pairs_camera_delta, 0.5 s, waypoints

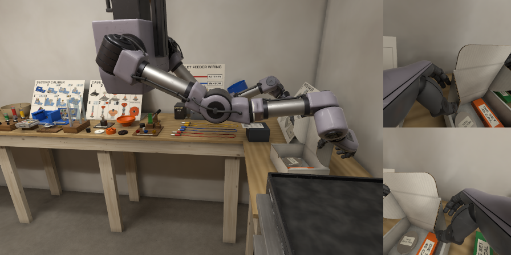R 486 63 835, 0 47 88, 100 -5 2, 44, tips 15 15 125, 23 73 125, 5 74 125, -13 70 122, -33 71 109. L 493 -23 1069, -4 93 -36, -99 0 11, 44, tips 15 -16 125, 23 -73 125, 5 -75 125, -13 -71 122, -33 -71 109. Base. Camera 535, -2 -94 -35

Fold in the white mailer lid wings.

R: position x=+5 y=-13 z=+8 rotation rx=-0.1 ry=-0.1 rz=+0.5 grip=-1 thumb thumb_x=+0 thumb_y=+2 thumb_z=+0 index index_x=+0 index_y=+2 index_z=+0 middle middle_x=+0 middle_y=-1 middle_z=+0 ring ring_x=+0 ring_y=+0 ring_z=+0 little little_x=+0 little_y=+0 little_z=+0 | L: position x=+4 y=-5 z=-14 rotation rx=-0.4 ry=-0.1 rz=+0.5 grip=-1 thumb thumb_x=+0 thumb_y=-2 thumb_z=+0 index index_x=+0 index_y=+0 index_z=+0 middle middle_x=+0 middle_y=-1 middle_z=+0 ring ring_x=+0 ring_y=+0 ring_z=+0 little little_x=+0 little_y=+0 little_z=+0 | base forward=+0 left=+0 turn_left=+0.0
